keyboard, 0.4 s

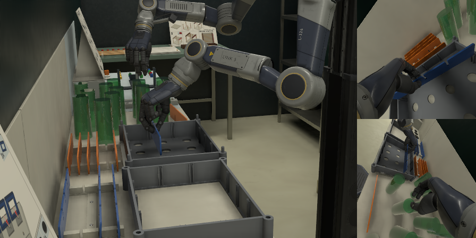R -128 283 1609, 0 100 0, -27 0 -96, 14, tips 15 32 125, 24 61 125, 6 61 125, -10 40 66, -21 39 60. L -79 379 1251, -8 100 -3, 98 8 16, 0, tips 15 -39 124, 23 -53 126, 6 -53 125, -10 -42 56, -22 -42 51. Base. Camera 475, -1 27 96, 100 3 0

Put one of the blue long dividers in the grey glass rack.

R> x1 L> d1 f8 s2 i2 index 0 1 -1
